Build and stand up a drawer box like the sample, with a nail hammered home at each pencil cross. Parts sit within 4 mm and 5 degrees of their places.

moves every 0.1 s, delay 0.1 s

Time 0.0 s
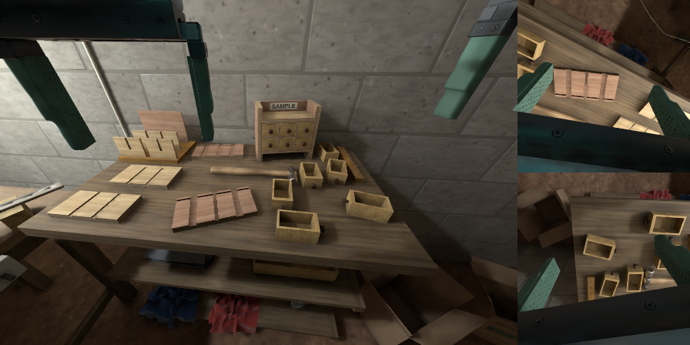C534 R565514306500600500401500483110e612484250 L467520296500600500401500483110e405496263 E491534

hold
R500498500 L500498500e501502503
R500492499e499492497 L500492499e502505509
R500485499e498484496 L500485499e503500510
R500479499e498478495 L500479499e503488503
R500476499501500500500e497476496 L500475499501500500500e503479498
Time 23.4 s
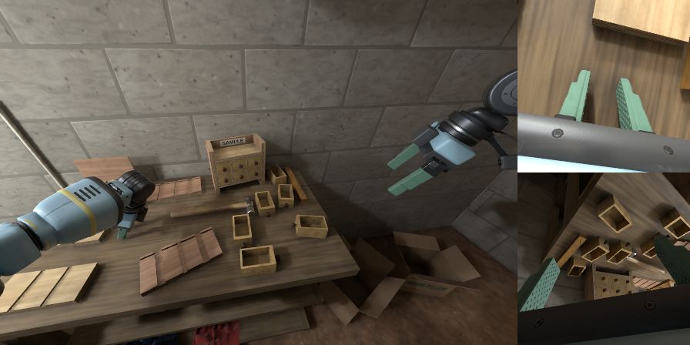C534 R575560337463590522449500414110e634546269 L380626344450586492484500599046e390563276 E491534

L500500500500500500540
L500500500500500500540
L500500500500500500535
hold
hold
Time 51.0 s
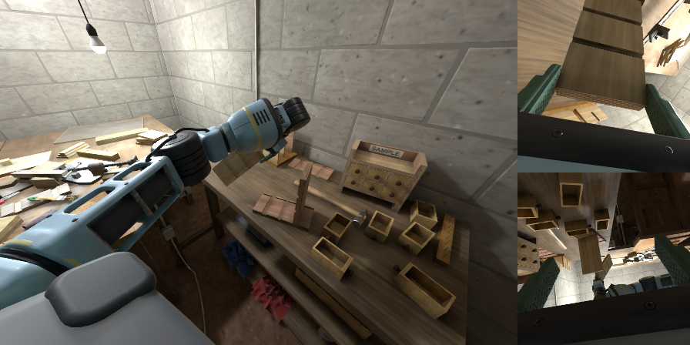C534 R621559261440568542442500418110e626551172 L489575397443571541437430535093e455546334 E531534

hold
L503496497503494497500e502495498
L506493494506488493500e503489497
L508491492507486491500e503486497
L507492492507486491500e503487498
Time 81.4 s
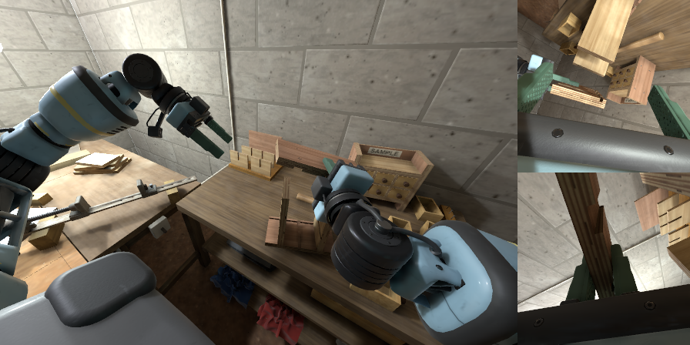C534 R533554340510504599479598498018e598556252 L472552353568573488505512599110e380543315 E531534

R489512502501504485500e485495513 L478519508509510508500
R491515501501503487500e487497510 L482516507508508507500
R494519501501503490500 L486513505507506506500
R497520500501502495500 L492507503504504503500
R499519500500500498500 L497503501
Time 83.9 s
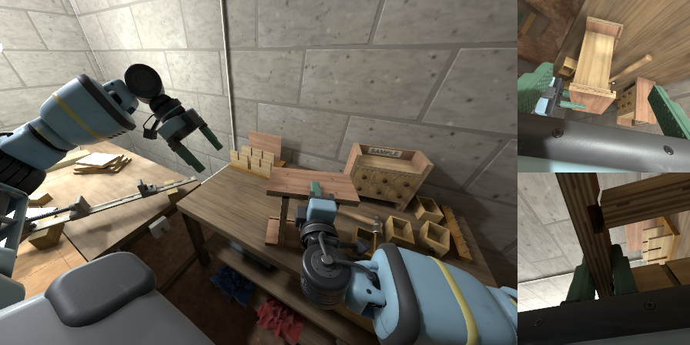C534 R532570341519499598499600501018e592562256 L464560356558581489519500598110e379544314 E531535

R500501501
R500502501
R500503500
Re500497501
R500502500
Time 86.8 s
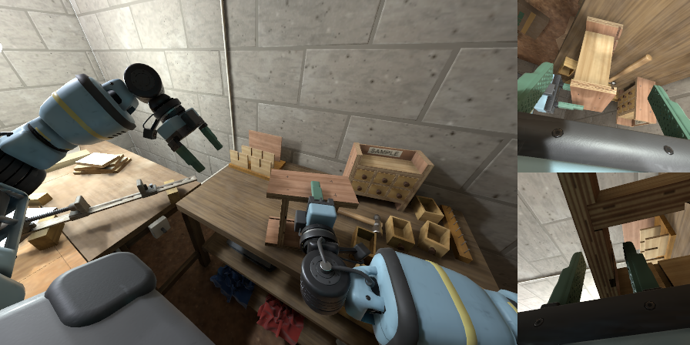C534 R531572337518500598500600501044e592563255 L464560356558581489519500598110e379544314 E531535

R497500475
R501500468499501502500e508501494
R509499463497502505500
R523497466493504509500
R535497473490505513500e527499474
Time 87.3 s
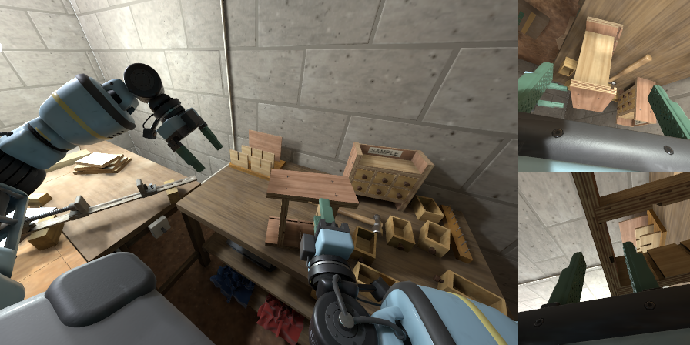C534 R535572320521506598492600495044e599565250 L464560356558581489519500598110e379544314 E531535

R540496476489506515500e530496470
R541496477489506515500e530495467
R540497476489506514500e530495464
R540496476489506514500e528492461
R540496476489506515500e526490458
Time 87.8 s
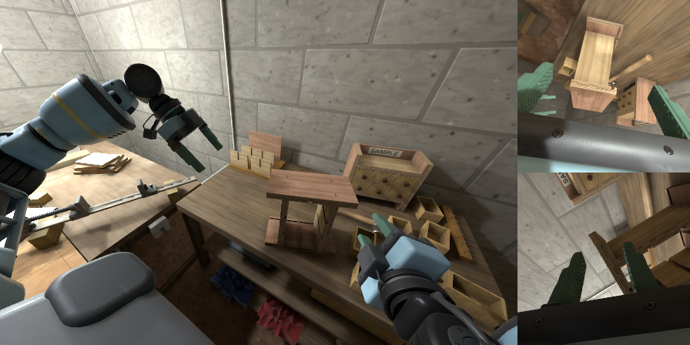C534 R557570307525532591465591478044e615562231 L464560356558581489519500598110e379544314 E531535

R539496476489505515500e524489455
R539497476489505515500e522488452
R539496475489506514500e518487452
R538496475489506514500e515486450
R538496475489505515500
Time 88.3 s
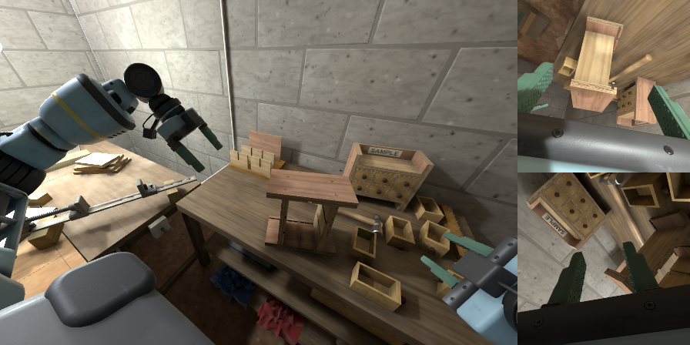C534 R580568292521559578437569465044e626555205 L464560356558581489519500598110e379544314 E531535

R538496475489505515500
R539496475489506514500
R538496475489506514500
R537496475489505515500
R537495475489505515500
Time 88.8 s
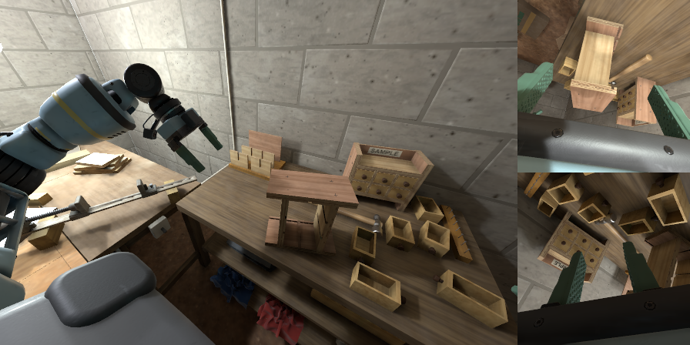C534 R599565280511576564420545461044e628550181 L464560356558581489519500598110e379544314 E531535

R537495475489505515500
R537495475489506514500
R537495474489506514500
R534495476490505513500
R530496479491504512500
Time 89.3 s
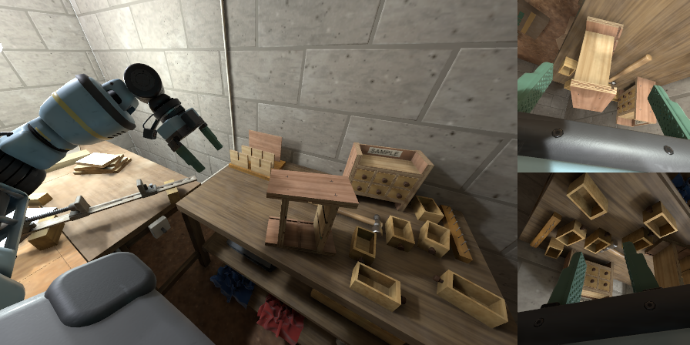C534 R618562267494588548408514463044e626548171 L464560356558581489519500598110e379544314 E531535

R524496484492503509500e500495499
R519497487494503507500
R510499493496502504500
hold
hold
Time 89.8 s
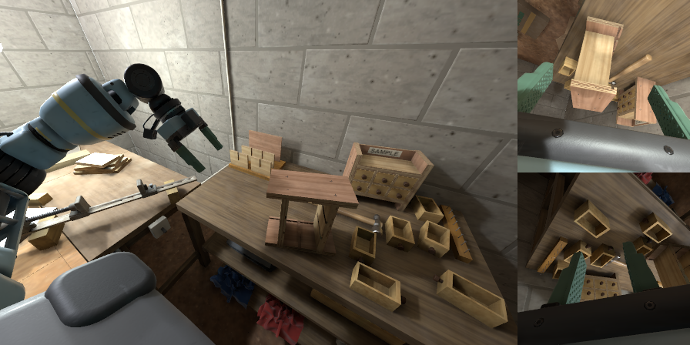C534 R626561261485591540406499466044e626546171 L464560356558581489519500598110e379544314 E531534

R500500500
hold
B500498497
B501495490
B502491483
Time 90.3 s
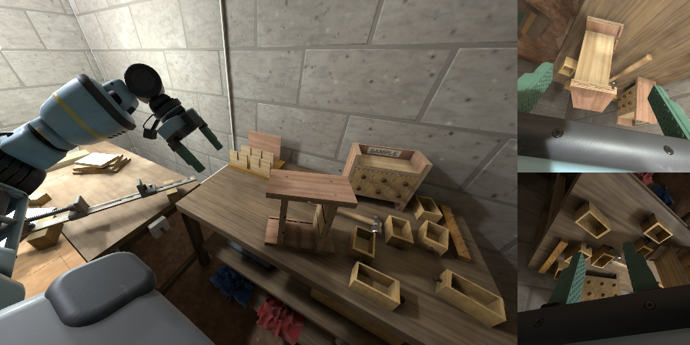C534 R627561261486591540406500466044e627546171 L464560356558581489519500598110e380544314 E531535

B502486476
B502482469
B503479463
B503477457
B504474452
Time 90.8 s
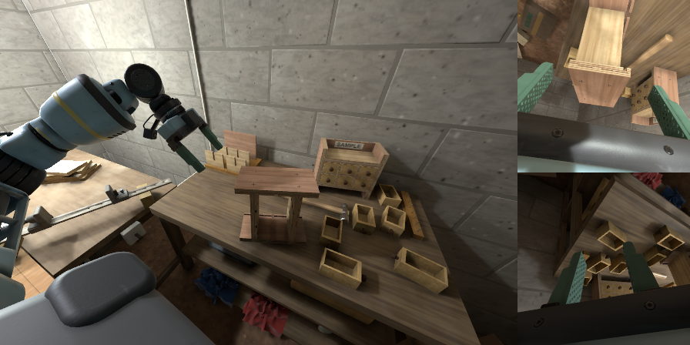C534 R627561261486591540406500466044e626546171 L464560356558581489519500598110e379544314 E531534

B504471447
B504468443
B504465439
B504464436
B504463433
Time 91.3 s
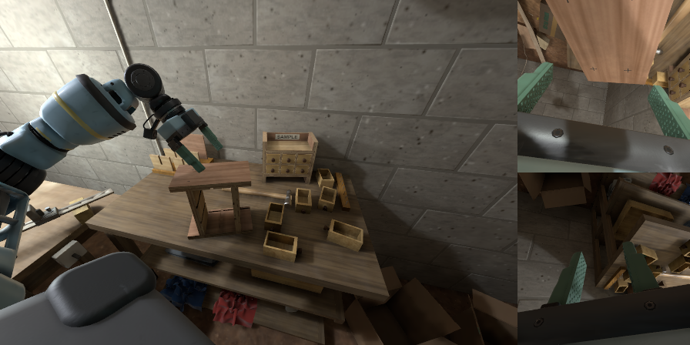C534 R626561261486591540406500466044e626546171 L464560356558581489519500598110e379544314 E531535

B504462431
B504461431
B504461431
B504461430
B504462431
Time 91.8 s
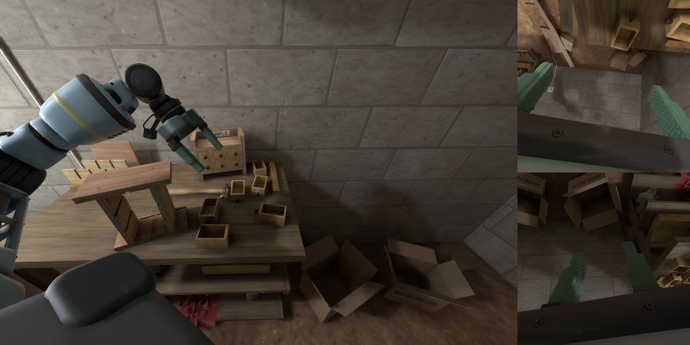C534 R626561261486591540406500466044e626546171 L464560356558581489519500598110e379544314 E531535

B504463433
B504465436
B504466439
B504468444
B504471448
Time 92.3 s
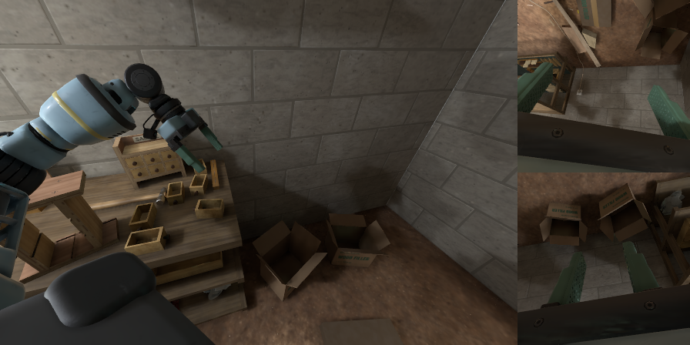C534 R626561261486591540406500466044e626546171 L464560356558581489519500598110e379544314 E531535

B503474452
B503477458
B503480464
B502483470
B502487477
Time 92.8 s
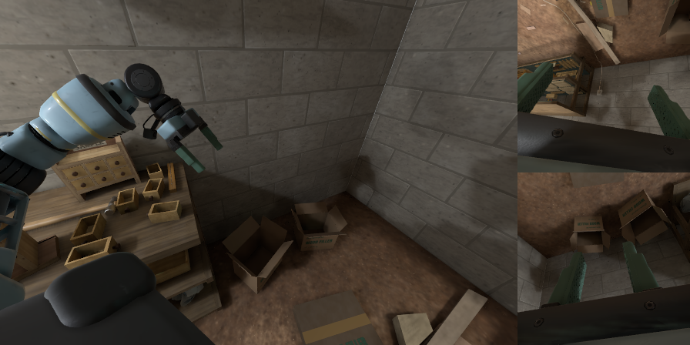C534 R626561261485591540406500466044e626546171 L464560356558581489519500598110e379544314 E531534

B502491484
B501495491
hold
hold
R498499500501497501500 L495501502499496500460
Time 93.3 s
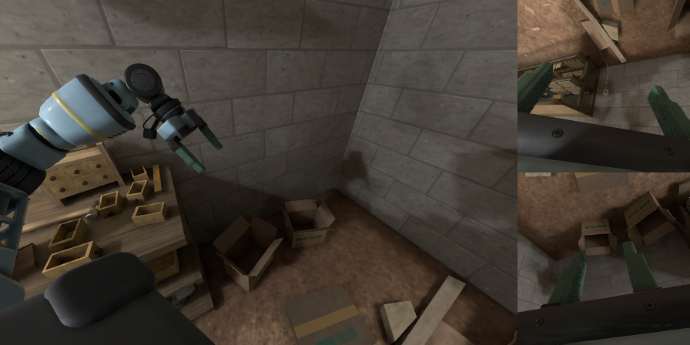C534 R626561261486591540406500466044e626546171 L464560356558581489519500598110e379544314 E531534

R499499501503494503500 L491503504497492501460
R499499500505490504500 L487505506495489501460
R497499500506487505500 L484506508494486501460
R496499500506486505500 L481507510494484501464
R496498501506486506500 L480507510494483502500
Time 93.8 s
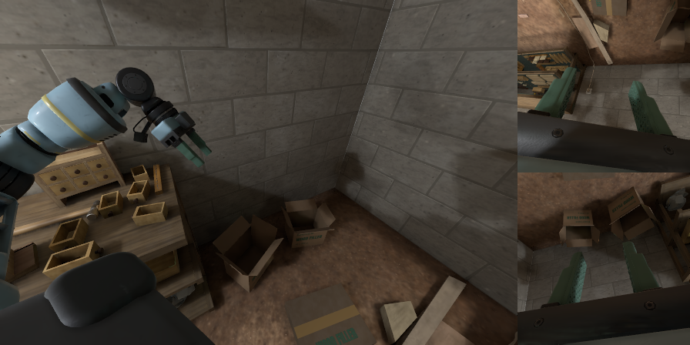C534 R625561261471585543414497448044e626547170 L456563360558581495496509600047e375544310 E531534

R496498501507485506500 L480507510493483502500
R496499500507484506500 L480507510493483501500
R497499499507485506500 L479508510493482501500
R496498499507485506500 L479508509493482502500
R496498500506485506500 L479507508493483501500
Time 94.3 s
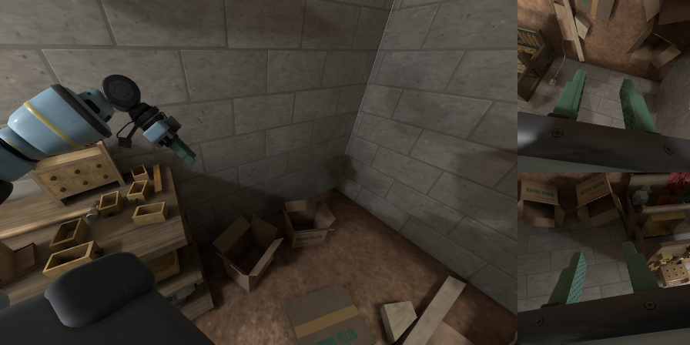C534 R623560261449575542433496426044e626549172 L445567365556583503464521591040e370545304 E531535

R496498500506485506500 L479508508494483501500
R497499499506486505500 L478508508493483501500
R497499499505488504500 L478508507493483501500
R498498499504490504500 L478508508493483501500
R498499499503492503500 L478508508493483500500
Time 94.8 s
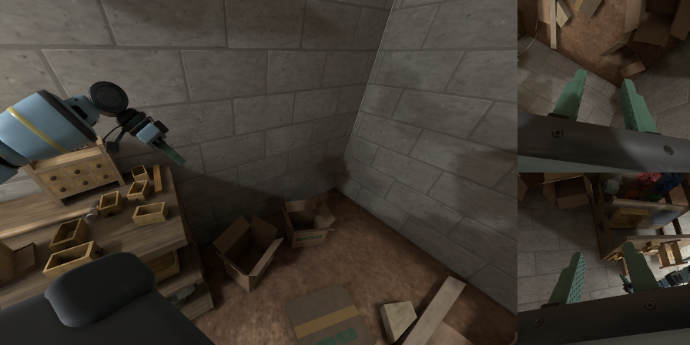C534 R621559261432565534455499411044e627552177 L432571369552585511435531569040e367545299 E531534

R499500500502496502500 L478508507493483500500
L478508506493482501500
L478508506493482501500
L478508506494483500500
L477509505494483500500
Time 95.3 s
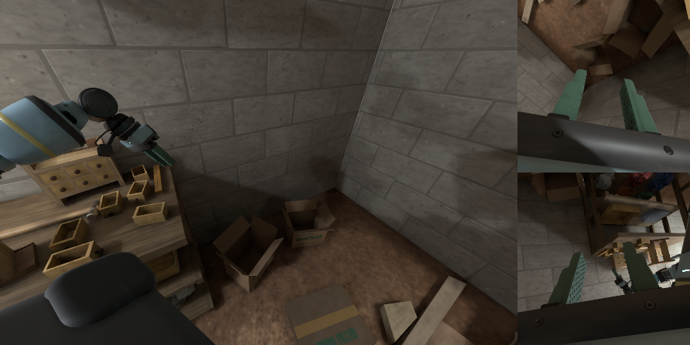C534 R621559261431564533457500410044e627552178 L421575372548587516418537543040e364545295 E531534

L476509504493483500500
L477509504493483500500
L477509505493482501500
L477509505493482501500e497503497
L477508504493483500500
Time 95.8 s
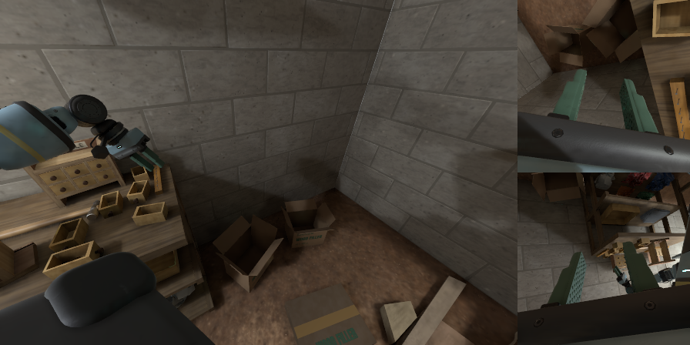C534 R621559261431564533457500410044e627552178 L408580374541589519409540508040e362545292 E531534

L476508503494483500500
L477509502494484500500
L486505502496490500500
L496501501
hold
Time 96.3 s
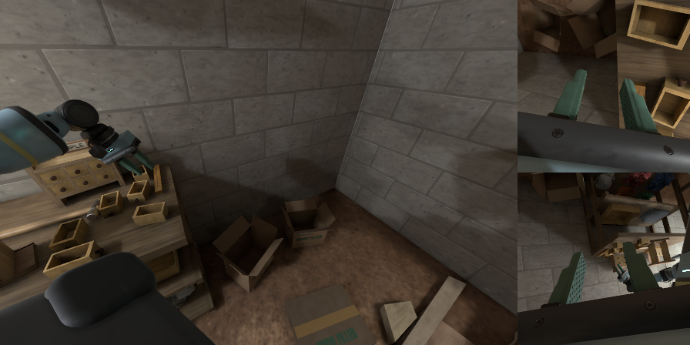C534 R621559261431564533457500410044e627552178 L399583375537591520410540485040e361545290 E531535

hold
hold
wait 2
R500500499 L500500500500499500500
hold
hold
